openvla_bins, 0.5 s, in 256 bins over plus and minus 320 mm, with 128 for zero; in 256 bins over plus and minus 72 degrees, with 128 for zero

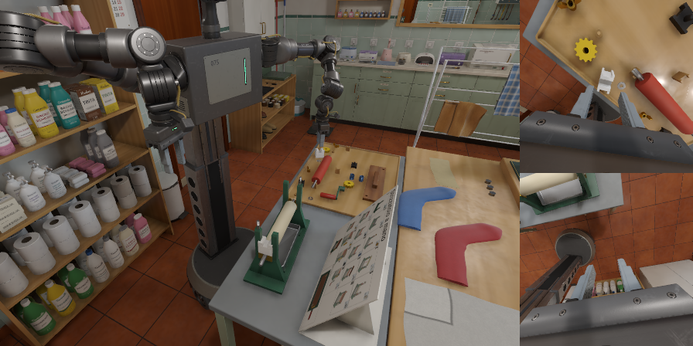R -228 -24 741, 3 84 55, -41 51 -76, 42. L 318 -164 1462, 3 84 55, 8 54 -83, 45. Base. Camera 1614, -3 -83 -55

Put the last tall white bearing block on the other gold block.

128 128 128 128 128 128 96 130 136 135 128 131 130 104 128 128 128
